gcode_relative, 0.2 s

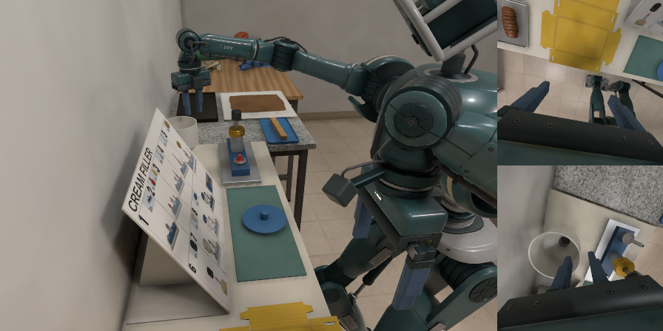R 579 -384 182, 0 -1 -100, -86 -51 0, 30. L 321 350 237, 0 -1 -100, 0 -100 1, 110. Base. Camera 531 646 567, -11 -86 -50, -99 12 0

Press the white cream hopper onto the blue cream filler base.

T1 G91 G1 X0.7 Y-1.5 Z-10.9
